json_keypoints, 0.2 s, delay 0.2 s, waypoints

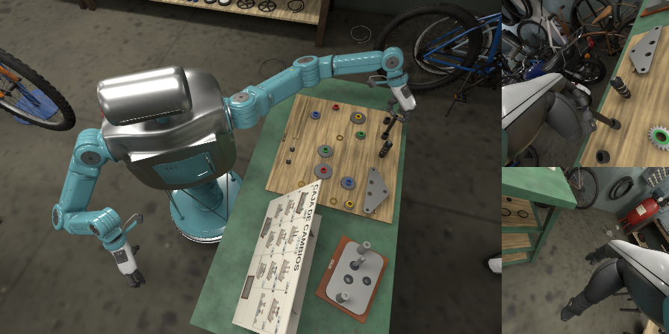R 425 -226 17, -10 0 -100, 100 0 -10, 96, tips 15 -12 123, 21 106 124, 4 106 125. L 194 791 133, 3 2 -100, -91 -40 -3, 2, tips 17 -34 106, 19 -58 109, 6 -44 65. Base. Camera 741 138 1026, -49 8 -87, 26 96 -6
{"right": {"points": [436.4, -226.2, 136.4, 367.1, -226.2, 22.6, 482.6, -226.2, 11.3], "thumb": [15.0, -12.0, 123.1], "index": [21.2, 105.6, 124.3], "middle": [4.0, 106.3, 125.3]}, "left": {"points": [190.6, 789.3, 252.5, 183.5, 786.6, 132.2, 204.0, 795.6, 132.9], "thumb": [17.5, -33.5, 106.4], "index": [19.1, -58.1, 108.7], "middle": [6.4, -43.8, 65.0]}, "base": [0.0, 0.0, 0.000]}

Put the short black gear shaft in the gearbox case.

{"right": {"points": [436.1, -226.1, 136.8, 366.9, -226.1, 22.9, 482.4, -226.0, 11.8]}, "left": {"points": [190.7, 789.5, 254.2, 184.4, 787.0, 134.0, 202.7, 795.2, 134.5], "thumb": [19.1, -47.9, 97.9], "index": [21.3, -43.0, 99.4], "middle": [6.4, -43.8, 63.3]}, "base": [0.1, 0.0, 0.000]}
